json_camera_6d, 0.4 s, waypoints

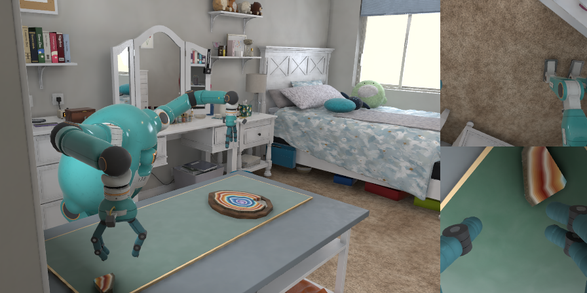R -248 261 926, -2 97 25, -100 0 -9, 56, tips 0 -37 146, 12 36 147, -12 36 147. L 54 -22 1962, -2 97 25, -25 24 -94, 126, tips 0 75 145, 12 -74 147, -12 -74 147. Base. Camera 575, 2 -97 -25
{"right": {"position": [-0.248, 0.261, 0.926], "rotation": [0.089, 0.252, -0.964, -0.996, 0.003, -0.091], "gripper": 0.056, "thumb": [0.000, -0.037, 0.146], "index": [0.012, 0.036, 0.147], "middle": [-0.012, 0.036, 0.147]}, "left": {"position": [0.054, -0.022, 1.962], "rotation": [0.968, 0.083, -0.237, -0.250, 0.237, -0.939], "gripper": 0.126, "thumb": [0.000, 0.075, 0.145], "index": [0.012, -0.074, 0.147], "middle": [-0.012, -0.074, 0.147]}, "base": [0.000, 0.000, 0.000]}

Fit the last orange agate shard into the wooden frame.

{"right": {"position": [-0.267, 0.270, 0.884], "rotation": [0.191, 0.248, -0.950, -0.981, 0.028, -0.190], "gripper": 0.057, "thumb": [0.000, -0.037, 0.146], "index": [0.012, 0.036, 0.147], "middle": [-0.012, 0.037, 0.147]}, "left": {"position": [0.054, -0.022, 1.962], "rotation": [0.968, 0.083, -0.237, -0.250, 0.237, -0.939], "gripper": 0.126, "thumb": [0.000, 0.075, 0.145], "index": [0.012, -0.074, 0.147], "middle": [-0.012, -0.074, 0.147]}, "base": [0.000, 0.000, 0.000]}
